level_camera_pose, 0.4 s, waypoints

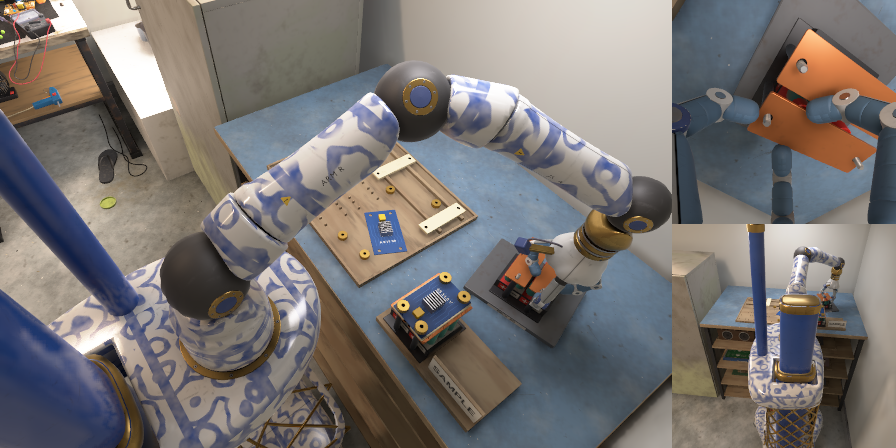R 387 660 373, -5 100 7, 63 -2 77, 42, tips 0 -30 134, 26 13 133, -26 13 133. Base. Camera 1597, 1 79 61, 100 -2 0
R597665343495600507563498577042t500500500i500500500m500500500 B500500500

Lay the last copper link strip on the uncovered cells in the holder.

R597665343495600507563498577049t500496500i503502500m497502500
